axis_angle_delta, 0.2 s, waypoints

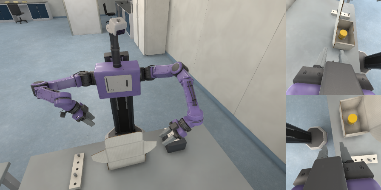R 453 -169 221, -6 49 -87, 99 11 0, 41. L 619 222 188, 8 -77 -63, -100 -10 0, 41. Base. Camera 1100 36 867, -79 12 -60, 15 99 0

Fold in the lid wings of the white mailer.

right position: 3.0 0.0 0.0
left position: 0.0 0.0 0.0; rotation: -0.64 0.36 0.68 0.1
